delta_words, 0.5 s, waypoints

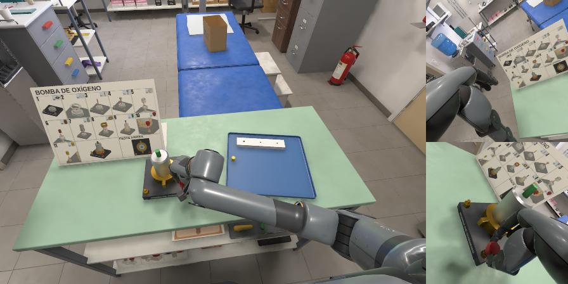R -102 610 333, -1 100 1, -72 -1 69, 11, tips 17 26 123, 25 61 125, 6 45 64, -14 43 57. L -460 223 171, 0 100 -1, 43 -1 -90, 96, tips 17 13 122, 29 -106 123, 6 -107 125, -18 -107 121. Base. Head -8 50. Camera 679, 0 77 64, 100 0 0

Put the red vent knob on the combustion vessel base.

R right 1 down 3 tipnear 1 cw 28 close 11t504516496i499485494m500500501r500500500 L away 1 tipaway 0 B500500500 E500500
